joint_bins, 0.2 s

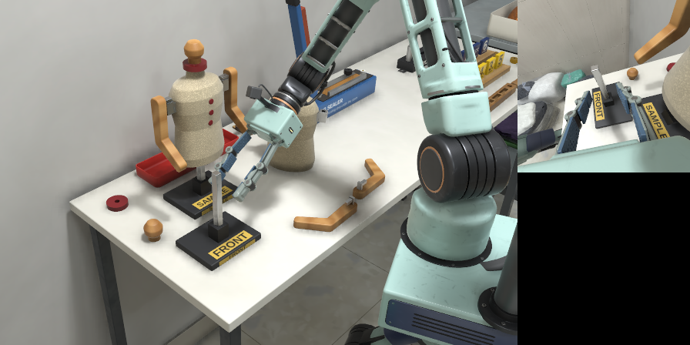R joints 53 34 19 120 51 58 -143, 447 -36 129, 29 75 -59, 93 -37 -1, 57. Torso joints 284. Camera 28 842 799, 31 -77 -55, -92 -38 1

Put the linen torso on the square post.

132 112 120 119 111 145 146 133 128
